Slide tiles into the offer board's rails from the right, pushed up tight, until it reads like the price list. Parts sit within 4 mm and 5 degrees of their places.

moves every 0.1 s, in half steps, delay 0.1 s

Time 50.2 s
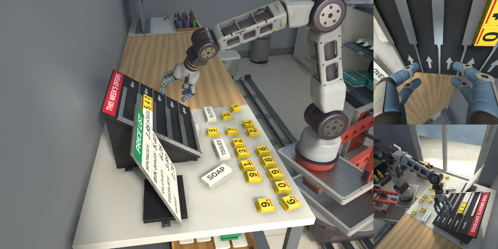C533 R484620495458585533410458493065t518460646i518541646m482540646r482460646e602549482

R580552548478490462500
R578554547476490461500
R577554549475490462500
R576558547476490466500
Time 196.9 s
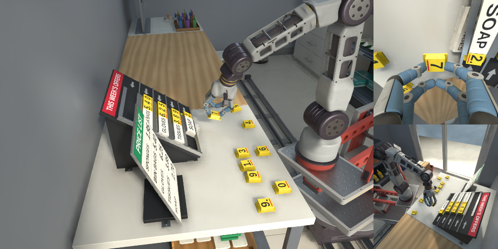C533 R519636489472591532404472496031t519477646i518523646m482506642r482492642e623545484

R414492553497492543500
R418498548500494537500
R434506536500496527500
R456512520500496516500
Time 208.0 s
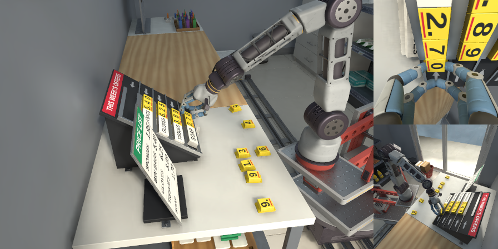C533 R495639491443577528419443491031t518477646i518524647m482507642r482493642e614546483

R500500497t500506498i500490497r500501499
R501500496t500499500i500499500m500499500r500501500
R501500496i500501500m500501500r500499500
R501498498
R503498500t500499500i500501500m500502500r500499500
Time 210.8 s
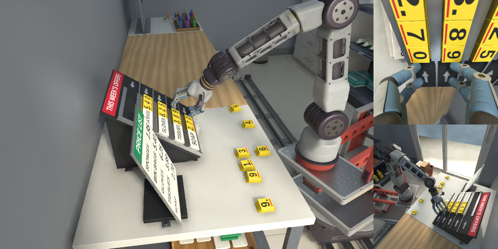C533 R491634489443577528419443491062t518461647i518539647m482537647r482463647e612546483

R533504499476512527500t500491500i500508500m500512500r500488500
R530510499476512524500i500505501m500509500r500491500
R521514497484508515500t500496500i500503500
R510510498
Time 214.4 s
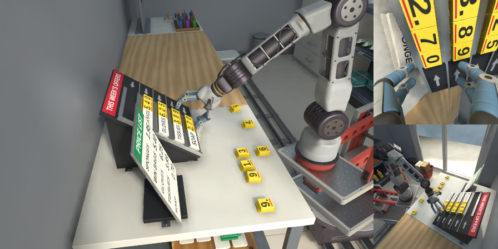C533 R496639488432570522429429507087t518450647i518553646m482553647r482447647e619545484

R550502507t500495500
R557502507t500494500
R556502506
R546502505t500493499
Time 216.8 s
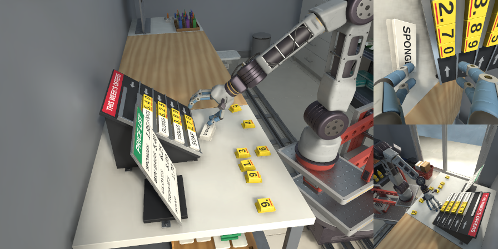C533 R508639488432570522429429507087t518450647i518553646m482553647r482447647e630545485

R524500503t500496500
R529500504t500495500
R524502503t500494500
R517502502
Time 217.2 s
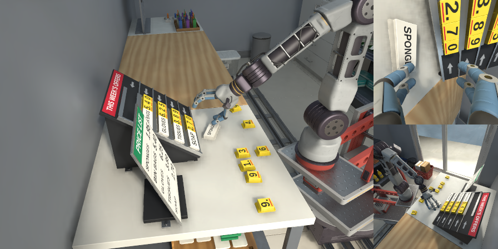C533 R513639489432570522430429507088t519449647i518553646m482553647r482447647e634545486

R507496501
R503490500t500493499
R500480500
R500476500t500499500
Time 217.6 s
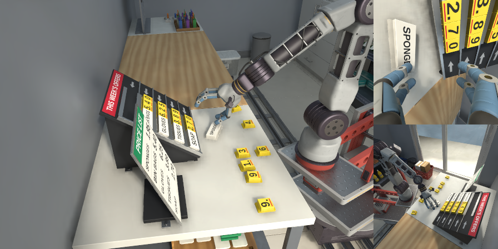C533 R514638489432570522429429507093t519444646i518553646m482553647r482447647e637545486

R500482500t500503500
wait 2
Rt500501500
R500502500t500502500i500498500m500498500r500501500
R507512492498500499500t500505500i500494500m500495500r500505500
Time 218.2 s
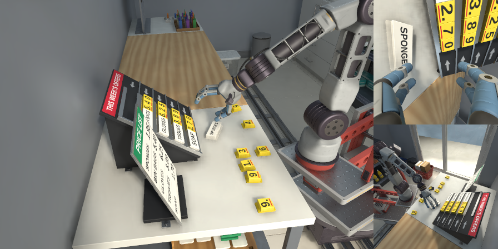C533 R514635489432570522430429507091t519446646i518553646m482553647r482447647e639545487

R515520486498502496500t500509500i500491500m500492500r500508500
R513520488493504486500t500510500i500490500m500490500r500510500
R507514492488504477500t500508500i500495500m500495500r500505500
R504510493485504471500i500496500m500495500r500505500
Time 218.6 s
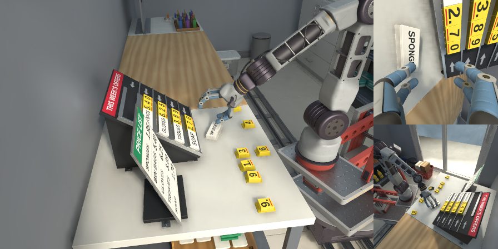C533 R517638487435573521427433510074t519455646i518545646m482546647r482454647e638545487

R504510493483506464500t500496501i500495500m500496500r500504500
R505512491478510452500t500500501i500499500m500499500r500501500
R504516490475512441500t500502500i500498500m500498500r500501500
R503516487475512438500t500508499i500493499m500492499r500508499
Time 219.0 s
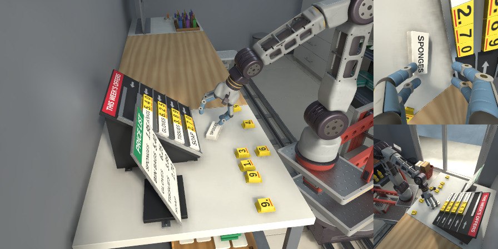C533 R518641485458590514413456521068t519456647i518540646m482541647r482459647e630545485

R505518488479512445500t500500499i500501500m500499500r500501500
R506518490485510460500t500499500i500502500m500501500r500499500
R507516492491506476500t500498500
hold
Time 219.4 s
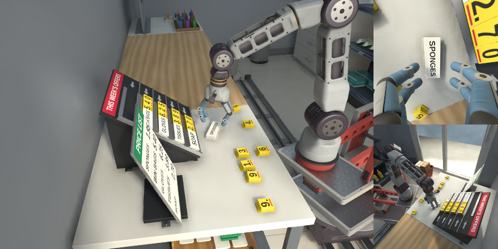C533 R521644482496600501405496532064t519459646i518539646m482538646r482461647e611547485

hold
R500500500500500500500
hold
R500506500t500503500i500497500m500497500r500503500
R500520500t500506500i500494500m500494500r500506500
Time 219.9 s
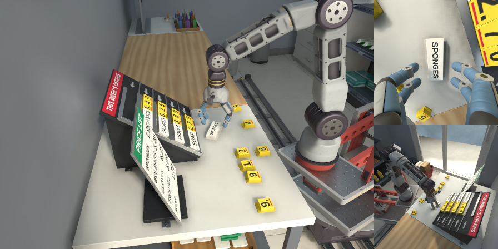C533 R521645482500600500406500533065t519459646i518540646m482540646r482460647e609547485

R502530501t500509500i500490500m500490500r500510500
R502526501t500511500i500489500m500489500r500511500
R500514500t500511500i500488500m500488500r500512500
Rt500511500i500488500m500488500r500512500
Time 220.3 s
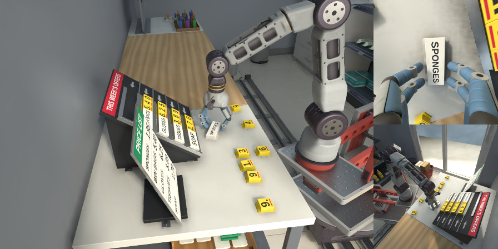C533 R521651482500600500406500533044t519470646i518530646m482530647r482470647e607547485

Rt500505500i500496500m500496500r500504500
R500500500t500503499i500495498m500495498r500506498
Rt500507497i500489496m500488496r500512496
Rt500510496i500484494m500483494r500517494
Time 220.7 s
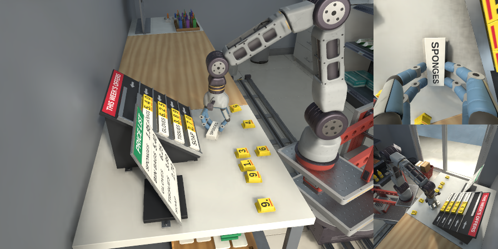C533 R521651482500600500406500533033t519476646i518525646m482524646r482476647e607547485

Ri500485496m500484495r500516495
R500498500
R500494500
R499486502
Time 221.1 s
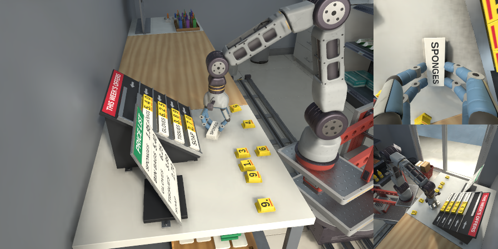C533 R521651482500600500406500533031t519477646i518524646m482523646r482476646e607547485

R495470503
R482450505500496503500
R458432511499492510500
R438426520498488517500
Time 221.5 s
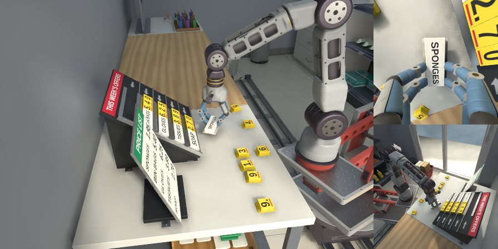C533 R519643483498600500405498531031t519476646i518523646m482523646r482476646e608547485

R420432525499486520500
R410440527500484521500
R406446529502482525500
R406446529502482528500
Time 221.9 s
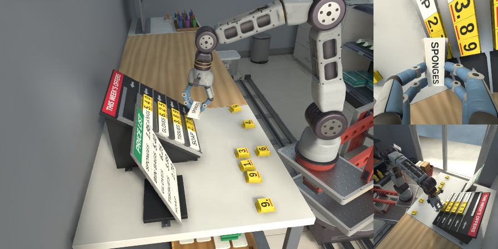C533 R501629488484599498403485521031t519476646i518523646m482523646r482476646e605548486

R406446529502482528500
R406448529503482527500
R407448530503482527500
R406448529505484528500
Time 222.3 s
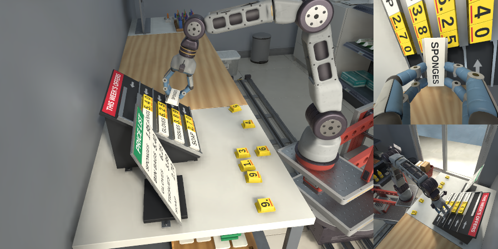C533 R480618494466594496406466508031t519476646i518523646m482523646r482476646e597550488

R406448529506484527500
R404450528505486525500
R404454528504488522500
R411464526504490520500
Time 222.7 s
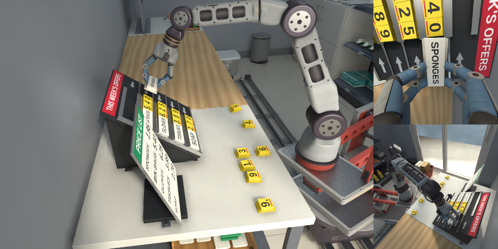C533 R460607500450587494413450497031t519476646i518523646m482523646r482476646e587554491

R430484516504492514500
R454498507503496508500
R478502504
hold
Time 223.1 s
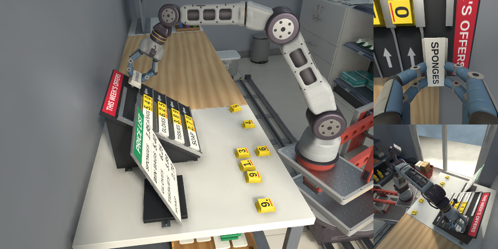C533 R447603503444582494418443491031t519476646i518523646m482523646r482476646e576560493

hold
R501500498
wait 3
R501500498
hold
hold
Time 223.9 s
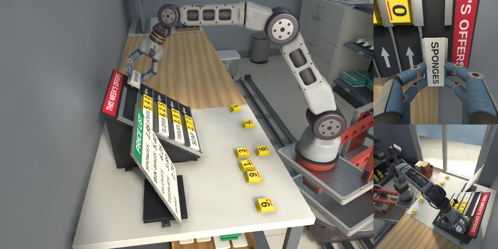C533 R447603503443582494418443491031t519476646i518523646m482523646r482476646e575560493

hold
R493508499
R486518498
R486520498
R491510498
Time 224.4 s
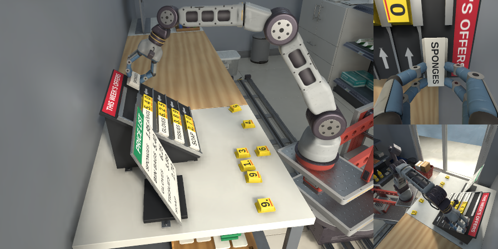C533 R445605503444582494418443491031t519476646i518523646m482523646r482476646e574561493

R497504495
R502502489
R503502479
R504502469
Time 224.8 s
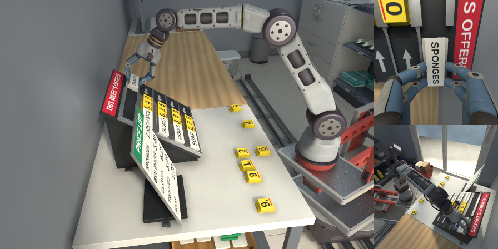C533 R444607502443582494418443491031t519477646i518523646m482523646r482476646e573561493

R504502456
R506502447
R505502449
R504500456
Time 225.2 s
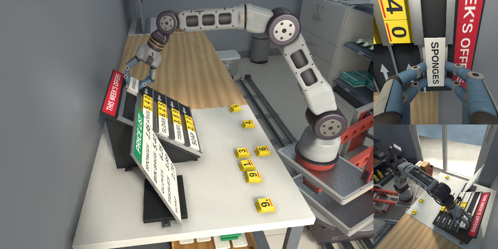C533 R445607493443582494418443491031t519477646i518523646m482523646r482476646e575560490

R501500474
hold
hold
hold
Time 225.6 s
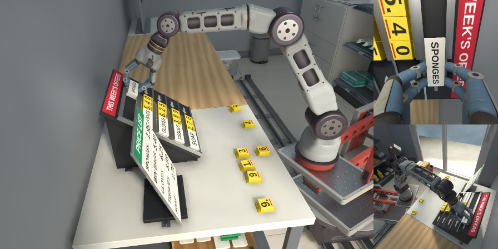C533 R446607487443582494418443491031t519476646i518523646m482523646r482476646e576560487

R500500497t500505499i500493498m500492498r500508498
R502500494t500501500i500499500m500499500r500501500
R502498494t500499500i500501500m500501500r500499500
hold
R502498501t500499500i500501500m500501500r500499500
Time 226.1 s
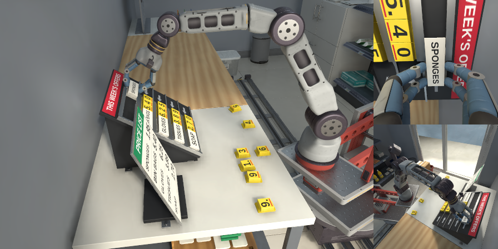C533 R446607486443582494418443491034t519475646i518525646m482525646r482475647e576559487

R504496501t500499500
R515486498t500495500i500505500m500505500r500495500
R531480492500500497500t500491500i500509500m500509500r500491500
R557486478502500494500t500488500i500511500m500512500r500488500
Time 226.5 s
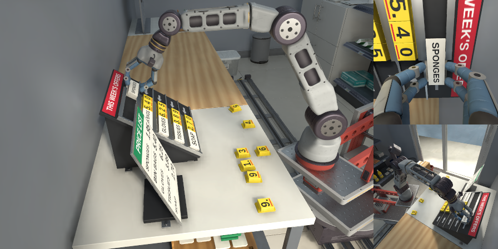C533 R448605486443582494418443491041t519472646i518528646m482528646r482472647e578559487

R577502464505500491500t500490500i500511500m500511500r500489500
R587516452509500489500
R586530447509502487500
R584536443510502485500
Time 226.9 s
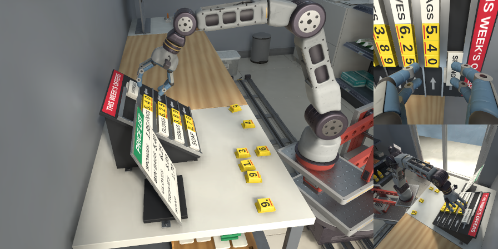C533 R464606478449586498415449489063t519460646i518539646m482539646r482461647e590553484

R583536445512502484500
R583536445513502482500
R583538445511502481500
R581538443511502481500
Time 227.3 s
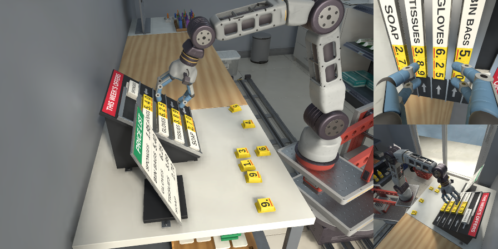C533 R482614467459591507409460487064t519460646i518540646m482540646r482460647e600549480

R581536443513502482500
R583538445513502482500
R583538445513502482500
R581538446511502481500
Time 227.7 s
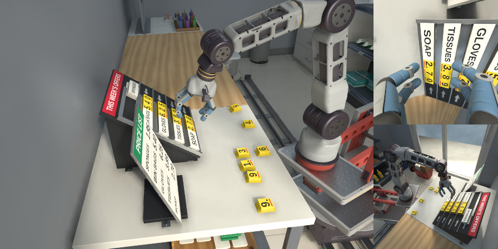C533 R500622456470594516405472485064t519460646i518540646m482540646r482460647e606548477

R583538445511502481500
R583536445510502482500
R583538445512502484500
R581538446512502484500
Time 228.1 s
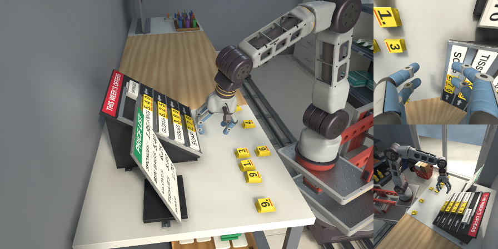C533 R518629444482595524402486484064t519460646i518540646m482540646r482460647e609548474

R581538446510502485500
R580542448508502485500
R573544450506502487500
R553542464505500491500
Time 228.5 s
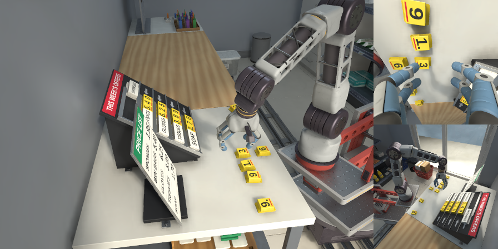C533 R535638433492594532401496485064t519460646i518540646m482540646r482460647e610548470

R533534478502500494500
R515520492
hold
R500500500
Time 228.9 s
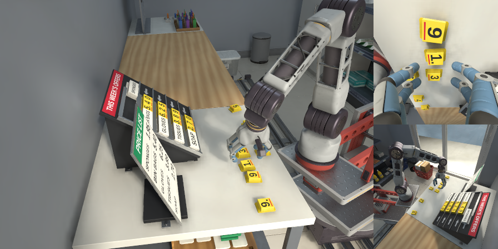C533 R541644429495594534401500485064t519460646i518540646m482540646r482460647e609549467

hold
R500502500t500502500i500498500m500498500r500502500
R500514500t500505500i500495500m500495500r500505500
R498526499502498501500t500509500i500491500m500491500r500509500
R498526499t500510500i500489500m500489500r500511500
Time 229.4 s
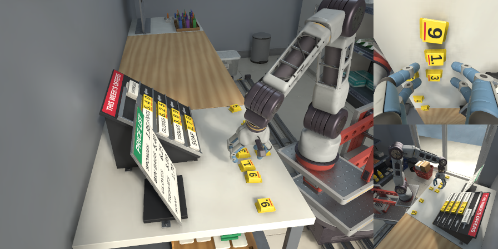C533 R541645429495594534401500485061t519462646i518539646m482539646r482461647e609549466

R500518500t500511500i500488500m500488500r500512500
R500510500t500511500i500488500m500488500r500512500
Ri500492500m500492500r500508500
Rt500503500i500495499m500495499r500506499
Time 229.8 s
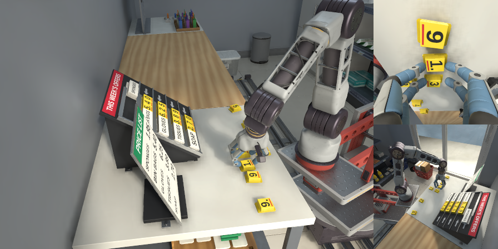C533 R541649429494594534401500484035t519475646i518526646m482525647r482474647e608549465

Rt500506498i500489497m500491497r500509497
Rt500510496i500483494m500487495r500514494
hold
R500498500t500513496i500482494m500491497r500509497
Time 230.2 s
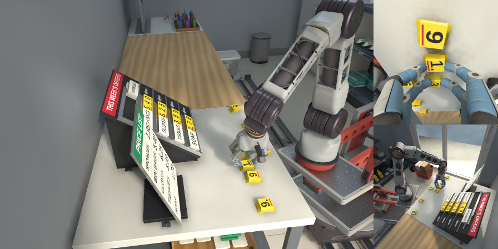C533 R541649429494594534401500484032t519476646i518524646m482515644r482485644e608549465

R500496500
R500490500
R497476503
R491460508
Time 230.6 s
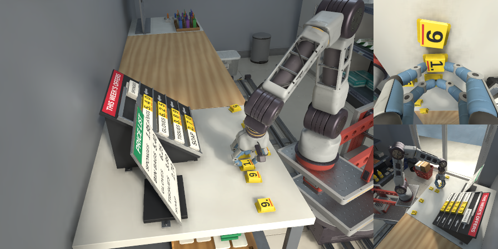C533 R541648429494594534401500484031t519477646i518523646m482507641r482493641e608549465

R473446522499500504500
R453438539499500510500
R437442554499502513500
R428454562499502513500
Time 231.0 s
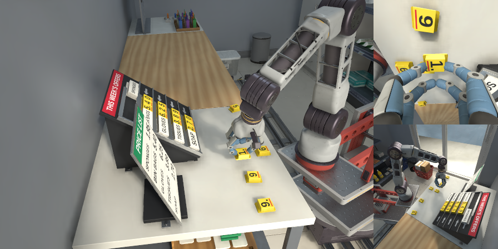C533 R536638433491594533401496484031t519477646i518523646m482507641r482493641e610548469

R424462563499502513500
R422466565500502516500
R422466565500502516500
R422466565500500516500
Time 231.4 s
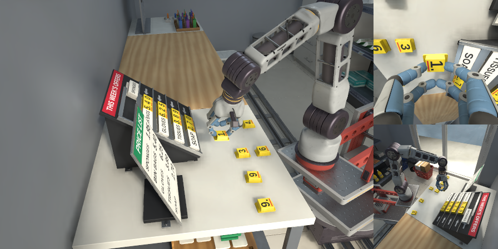C533 R520629447483593533402487486031t519477646i518523646m482507641r482493641e609548473

R424468566498502517500
R422468565497502519500
R422466565500502518500
R424466563500502518500
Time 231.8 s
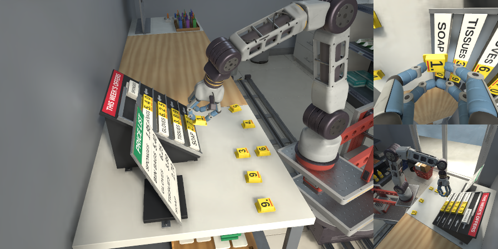C533 R503622460473591531404476488031t519477646i518523646m482507641r482493641e606548476

R425466565498502517500
R424466566497500519500
R422468565497500519500
R422466565498502517500
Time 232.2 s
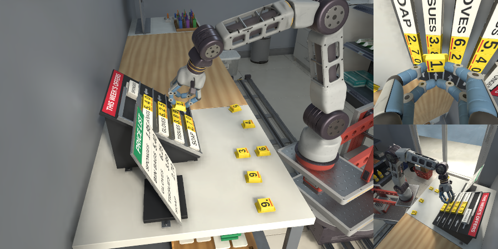C533 R487615474462588530407464489031t519477646i518523646m482507641r482493641e601549478

R422468565498502517500
R424468566498502517500
R422468565500502516500
R422468565498502514500
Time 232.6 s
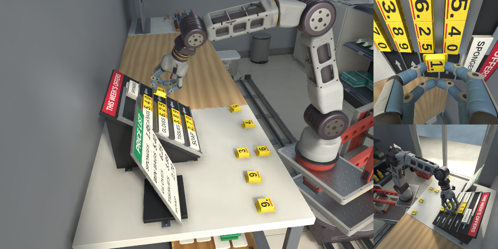C533 R470608488453583529412453491031t519477646i518523646m482507641r482493641e593551481

R422470562498500514500
R425476559498500511500
R439492542499500507500
R456504526500500506500
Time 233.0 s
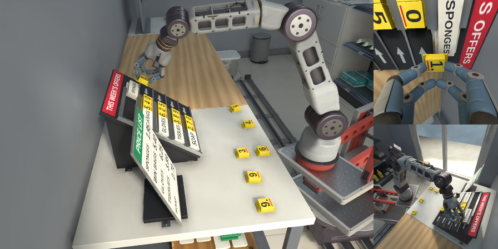C533 R455602499446579528416446492031t519477646i518523646m482507641r482493641e582556485

R477504512
hold
hold
hold
